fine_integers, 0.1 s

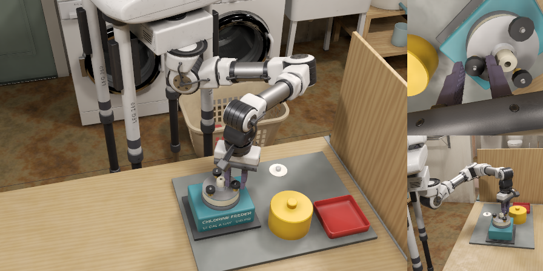R 661 -105 149, 0 -1 -100, -73 -68 1, 30. Base. Camera 1411 -679 1110, -64 41 -65, 54 84 0
66102,-10519,14942,28672,-12547,70,2954,0,0,0

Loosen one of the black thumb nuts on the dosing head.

66126,-10496,14886,24915,-19025,93,2953,11,12,1
